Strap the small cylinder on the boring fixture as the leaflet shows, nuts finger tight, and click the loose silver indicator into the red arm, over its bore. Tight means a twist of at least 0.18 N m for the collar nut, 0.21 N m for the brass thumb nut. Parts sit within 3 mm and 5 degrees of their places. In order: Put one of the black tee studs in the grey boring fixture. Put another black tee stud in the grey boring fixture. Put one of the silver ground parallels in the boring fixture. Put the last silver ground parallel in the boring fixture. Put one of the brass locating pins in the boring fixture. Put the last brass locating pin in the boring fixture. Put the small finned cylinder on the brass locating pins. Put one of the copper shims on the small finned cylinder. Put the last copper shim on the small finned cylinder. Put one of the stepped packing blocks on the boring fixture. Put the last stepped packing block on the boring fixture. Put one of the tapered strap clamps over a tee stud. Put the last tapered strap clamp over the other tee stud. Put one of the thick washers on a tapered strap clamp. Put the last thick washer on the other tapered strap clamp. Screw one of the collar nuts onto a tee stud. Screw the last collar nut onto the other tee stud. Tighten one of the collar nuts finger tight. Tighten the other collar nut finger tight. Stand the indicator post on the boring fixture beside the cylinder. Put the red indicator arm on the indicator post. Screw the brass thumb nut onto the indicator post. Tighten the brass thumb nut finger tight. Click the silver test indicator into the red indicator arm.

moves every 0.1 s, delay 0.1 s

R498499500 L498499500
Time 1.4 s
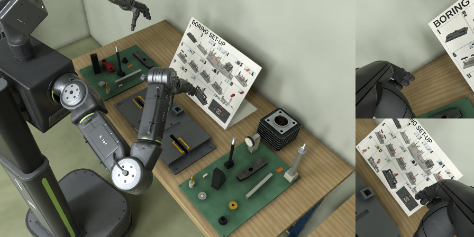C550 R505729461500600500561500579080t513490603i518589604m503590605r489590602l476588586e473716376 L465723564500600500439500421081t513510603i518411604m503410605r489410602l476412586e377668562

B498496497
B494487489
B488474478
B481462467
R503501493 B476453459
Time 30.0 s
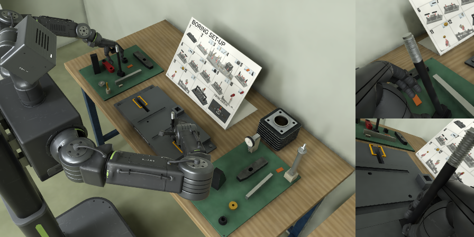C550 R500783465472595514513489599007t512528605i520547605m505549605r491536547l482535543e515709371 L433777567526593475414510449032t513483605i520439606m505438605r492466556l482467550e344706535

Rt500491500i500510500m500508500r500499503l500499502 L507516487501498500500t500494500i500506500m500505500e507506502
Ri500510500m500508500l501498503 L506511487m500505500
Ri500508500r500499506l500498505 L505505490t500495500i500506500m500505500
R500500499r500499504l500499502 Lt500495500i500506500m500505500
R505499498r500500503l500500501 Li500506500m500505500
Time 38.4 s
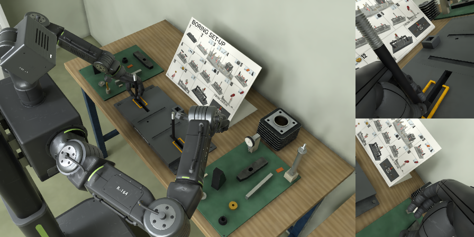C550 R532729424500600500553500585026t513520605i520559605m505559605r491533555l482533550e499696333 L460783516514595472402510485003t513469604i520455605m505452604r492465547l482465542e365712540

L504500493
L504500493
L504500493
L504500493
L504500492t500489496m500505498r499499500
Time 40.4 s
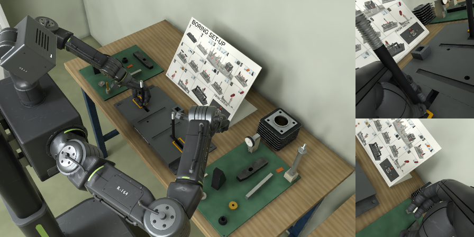C550 R532729424500600500553500585026t513520605i520559605m505559605r491533555l482533550e499696333 L468783507514595472402510485003t513469604i520456605m505452605r491464547l482465542e372717540

L504500492
L505500491
L499499499
Lt501488496i499501500m500506498
L498499501
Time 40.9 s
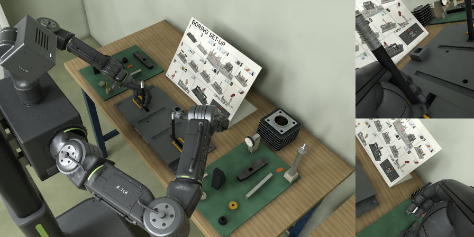C550 R532729425500600500553500585026t513520605i520559605m505559605r491533555l482533550e499696333 L468783506514595471402510485002t513469604i519458604m505451605r491464547l482465542e373718540

hold
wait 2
L499500499
L499501499t500495499i500501500m500503499
Lt500501500i500499500m500499500
hold
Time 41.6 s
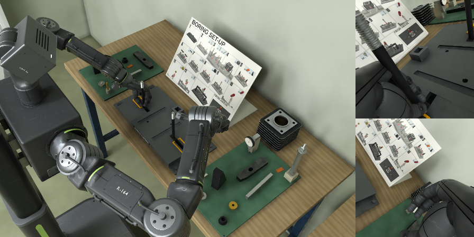C550 R532729424500600500553500585026t513520605i520559605m505559605r491533555l482533550e499696333 L468783506514595472402510485005t514470604i519456605m506449605r491464547l482465542e373718540

Lt500502500i500498500m500498500
Lt500502500i500498500m500498500
Lt500503500i500496500m500497500
Lt499509500i500486500m500492500r500500501l500501501
L499499499t499511500i500483500m500490500r500502505l500502504
L498499500501500500500i500487500m500493500r500501504l500501503
L497499502r501502504l501501505
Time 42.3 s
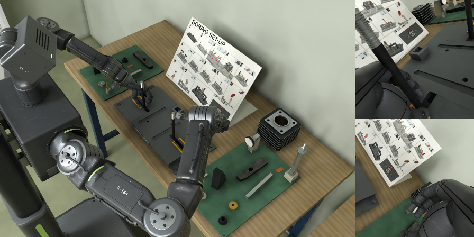C550 R532729424500600500553500585026t513520605i520559605m505559605r491533555l482533550e499696333 L468783506514595472402510485026t513480604i519441605m506440605r491465550l481466545e373718540

L495499505i501499500r500501504
L494499507r500501504l500500502
L493499508r500500503l500500501
L492499509l500500501
L493499508
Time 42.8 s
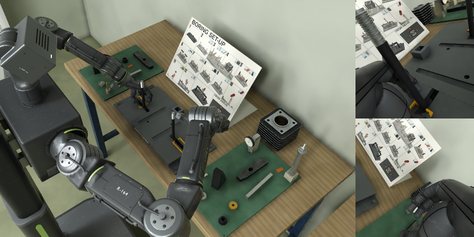C550 R532729424500600500553500585026t513520605i520559605m505559605r491533555l482533550e499696333 L467783508514595472402510485032t513483604i520438605m506439606r492467555l482467548e371717540

L494499506
L496499504l500500501
hold
hold
hold
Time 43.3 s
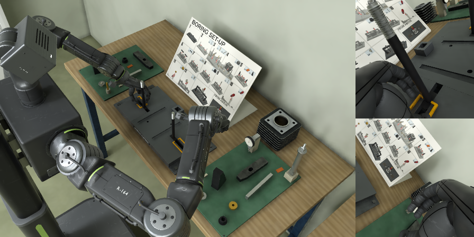C550 R532729424500600500553500585026t513520605i520559605m505559605r491533555l482533550e499696333 L465783510514595472402510485032t513483604i520438605m506439606r492466555l482467550e369716540

hold
hold
hold
L498500500
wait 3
L501499498499501500500
L503499496
L506499494497501500500
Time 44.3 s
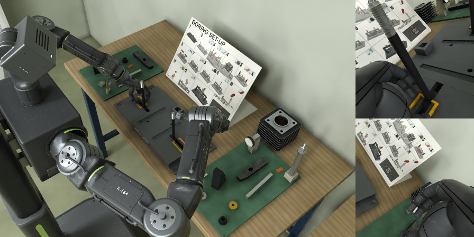C550 R532729424500600500553500585026t513520605i520559605m505559605r491533555l482533550e499696333 L465783510514595472402510486032t513483604i520438605m506439606r492466555l482467550e369716540

L507499492497501500500
L507499492496501499500
L506500493497501499500
L504500495
hold
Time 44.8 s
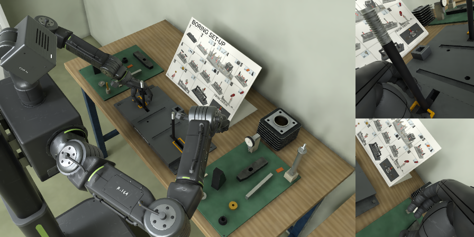C550 R532729424500600500553500585026t513520605i520559605m505559605r491533555l482533550e499696333 L468783507514594468401510487032t513483604i520438605m506439606r492466555l482467550e372716540

hold
Lt500498500i500502500m500503500
Lt500496500i500504500m500506500
Lt500496500i500504500
Lt500496500i500504500m500506499
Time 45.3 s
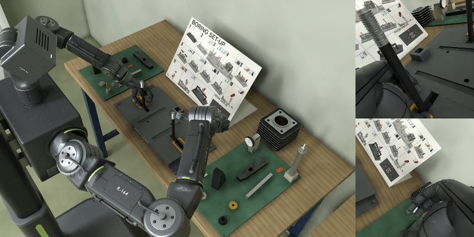C550 R532729424500600500553500585026t513520605i520559605m505559605r491533555l482533550e499696333 L468783507514594468401510487025t513480604i520442605m506444606r492466555l482467550e373717540

Lt500497500i500504500m500506499
Lt500497500i500504500m500505500
Lt500497500i500504500m500504500
Lt500496500i500504500m500504500
Li500504500m500505500
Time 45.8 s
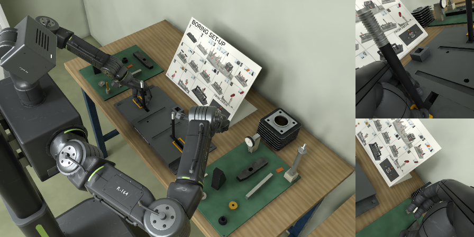C550 R532729424500600500553500585026t513520605i520559605m505559605r491533555l482533550e499696333 L468783507514594468401510487014t513475604i520447605m506451605r492466555l482467550e373717540

Lt500496500i500505500m500505500
Lt500496500i500505500m500499500
Lt500496500i500505500
Lt500501500i500505500
Lt500499500i499501500m500502500
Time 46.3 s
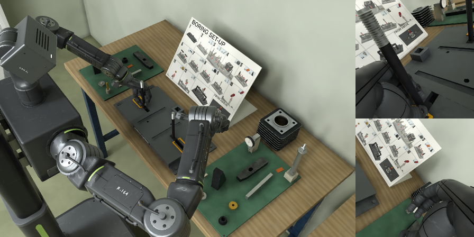C550 R532729424500600500553500585026t513520605i520559605m505559605r491533555l482533550e499696333 L468783507514594468401510487007t513472605i521453606m506451605r492466555l482467550e373717540

Lt500494498i499502499m499504499r500500499l501500499
Lt500493498i499502498m499505498r500500497l501500498
Lt500492498i499503498
Li499504499l500500498
Li499504499r500500498l500500498
Lr500500498
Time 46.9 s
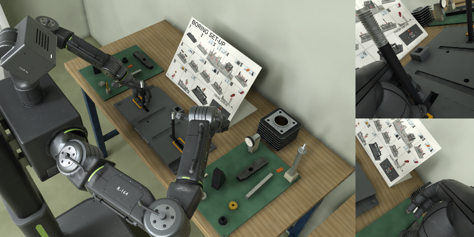C550 R532729424500600500553500585026t513520605i520559605m505559605r491533555l482533550e499696333 L468783507514594468401510487005t513470604i520454605m505453605r492466552l482467547e373717540

Lr500500498l500500498
hold
Lr500500498l500499498
hold
hold
Lr500499499l500499499
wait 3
L500500498r499499499
L500500497500501499500
L501500496
L501500495
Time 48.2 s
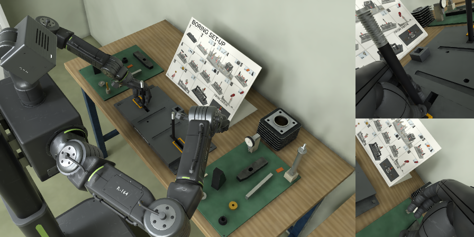C550 R532729424500600500553500585026t513520605i520559605m505559605r491533555l482533550e499696333 L468783507514593467401511487005t513471604i520454605m505453605r491465548l482465544e373717540

L502500495
L503500494
L504500493
L504500493
L504500493
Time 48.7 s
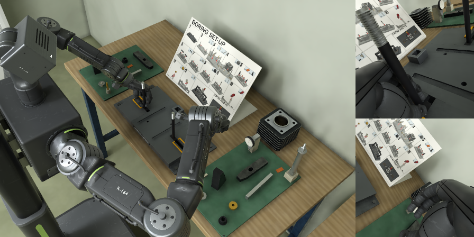C550 R532729424500600500553500585026t513520605i520559605m505559605r491533555l482533550e499696333 L470783505515593467401511488005t512471604i520454605m505453605r491465548l482465544e375718540

L503500494
hold
Lt500492498r500499499
Lt500491497m500504499l500500499
Lt500492498
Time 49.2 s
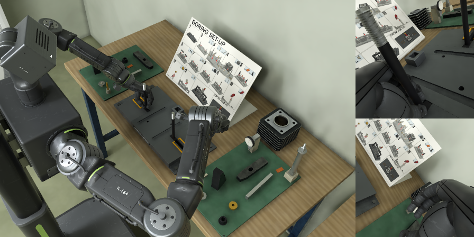C550 R532729424500600500553500585026t513520605i520559605m505559605r491533555l482533550e499696333 L471783503514593467401511487004t512470604i520454605m505453605r491464547l482465543e376719540

Lt500493498m500503499
Lt501492497m500504498
Lt500496499i499502499m500502499
L499500500501499499500t500499500i500500501m500500501
Lt500501500i500499500m500499500
Lt500501500i500498500m500498500
L499500499500499500500t500502499i500498499m500497499
Lt500503500i500497500m500497500
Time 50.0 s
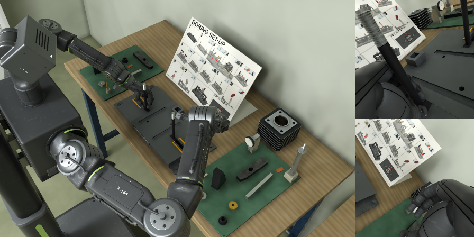C550 R532729424500600500553500585026t513520605i520559605m505559605r491533555l482533550e499696333 L471783503515594468402512487008t512472605i520452606m505451605r491464547l481465543e375720540

Lt500508500i500490500m500491500r500501503l500501503
Li500490500m500491500
Lr500501506l501502505
Lr500501504l501500503
L499499503r500500503l500500502
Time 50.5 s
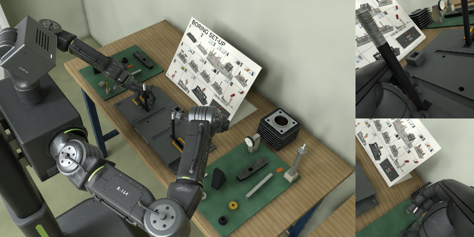C550 R532729424500600500553500585026t513520605i520559605m505559605r491533555l482533550e499696333 L471783503515594468402511486026t512480604i520442605m505441605r491465551l482467547e375720540

L499498508r500500502l500500501
L498494514l500500501
L497488519
L496478520r500500501l500500501e493475504
L497466518
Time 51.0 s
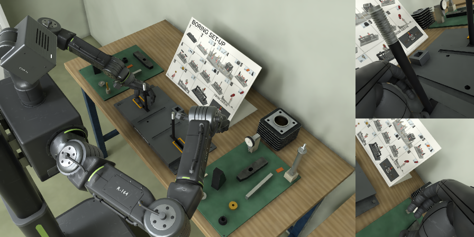C550 R532729424500600500553500585026t513520605i520559605m505559605r491533555l482533550e499696333 L470780508515594468402511486027t512480604i520441605m505441605r491466554l482466549e374716540

L497461513
L498464509r500501501
L498474505l501500501
hold
hold
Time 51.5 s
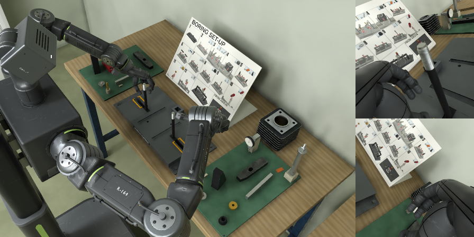C550 R532729424500600500553500585026t513520605i520559605m505559605r491533555l482533550e499696333 L470769512516594468402512486027t512480604i520441605m505441605r491466556l482467550e371708541

Ll500501500
hold
hold
B504500500
B513501500
B524502500
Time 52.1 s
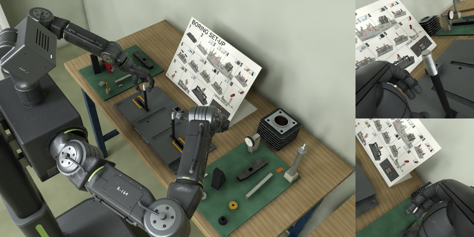C550 R532729424500600500553500585026t513520605i520559605m505559605r491533555l482533550e501696334 L470768512516594468402512486027t512480604i520441605m505441605r491467556l482467550e372708542

B529502500
B523502500
B511501500
hold
hold
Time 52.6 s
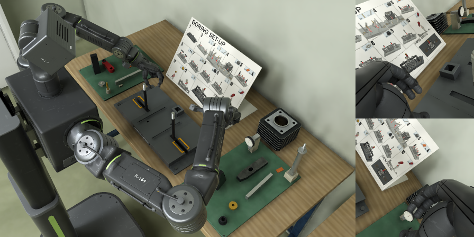C550 R541730433499600499553501585026t513520605i520559605m505559605r491533555l482533550e507696340 L479769520515593468402511486027t512480604i520441605m505441605r491467556l482467550e378708548

hold
hold
hold
hold
hold
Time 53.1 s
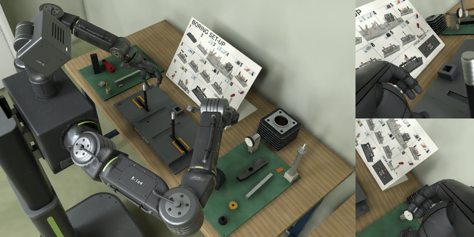C550 R540729432500600500553500585026t513520605i520559605m505559605r491533555l482533550e507696340 L478768520515594468402511486027t512480604i520441605m505441605r491467556l482467550e379708548

R501503496499496498500 L493499503503504500500m501501500
R508511494498490496500 L489500509507509501500
R518523489497480493500 L484501517511514501500
R526532484497472489500 L479501521514518501500
R531539479498465486500 L476501523516520501500
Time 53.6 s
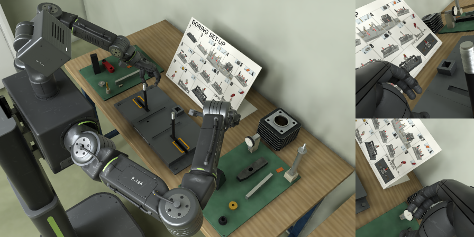C550 R543733430504600498543500590026t513520605i520559605m505559605r491533555l482533550e506698339 L475768523512596474401511496026t512480604i520441605m506442605r491467556l482467550e376706548

R535543476499462484500 L474501524517521500500
R537545475500460483500 L474501524517522499500
R538546475501460483500 L474502524517522498500
R538547474503460482500 L473502524516522497500
R539546473505459482500 L473502524516522496500
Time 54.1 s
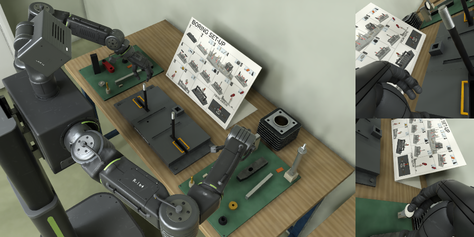C550 R558750421523597505493497600026t513520605i520559605m505559605r491533555l482533550e506702339 L465769532508599493404510526026t512480604i520441605m506442605r491467556l482467550e368706547

R539547473507459483500 L473502525516522495500
R539546473508460484500 L473502525516522494500
R535545477509465486500 L473503525515522493500
R529543482509471488500 L473503525515522492500
R518537488506480492500 L472503525514522491500
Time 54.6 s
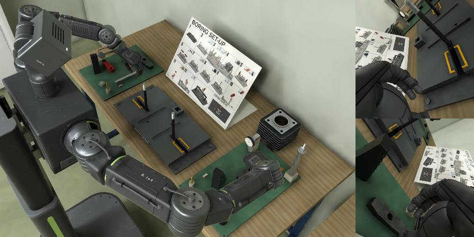C550 R573768412533590529443494582026t513520605i520559605m505559605r491533555l482533550e513708349 L455770542516598510416508554026t512480604i520441605m506442605r491467556l482467550e358708544

R509530493 L472503525514522490500
R503519497 L472506525513521489500
L474510523512519490500
R499503499500500499500 L481517517509515492500
L488521510
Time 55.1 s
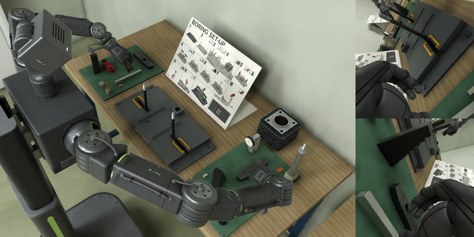C550 R576778410533587537433494574026t513520605i520559605m505559605r491533555l482533550e516712354 L445773553534592521437506577026t512480604i520441605m506442605r491467556l482467550e351709541

L494517505
R500500500
L499504500
hold
hold
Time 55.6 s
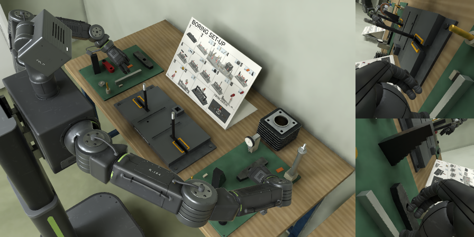C550 R577778410533587537433494574026t513520605i520559605m505559605r491533555l482533550e516712354 L444778554536591521440505580026t512480604i520441605m506442605r491467556l482467550e351710541

hold
hold
hold
R499498500
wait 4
R499506500e500509502
